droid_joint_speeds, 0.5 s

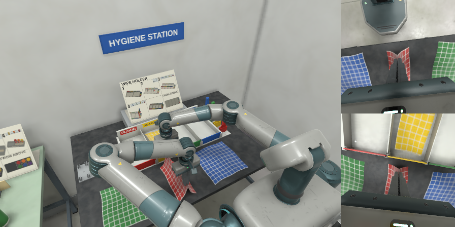R joints 95 -3 -97 71 -83 85 71, 631 126 98, 0 0 -100, 3 -100 0, 2. L joints 104 33 -106 134 -87 76 -79, 424 120 98, 0 0 -100, -3 100 0, 2. Torso joints 666. Base. Camera -88 419 982, 73 -33 -60, -44 -90 -4

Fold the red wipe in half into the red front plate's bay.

[0.15, 0.00, 0.10, -0.04, 0.11, 0.14, -0.02, 0.99, 0.22, 0.02, 0.13, -0.04, 0.32, 0.08, -0.09, 1.00, -0.003, 0.000, 0.000, 0.000]
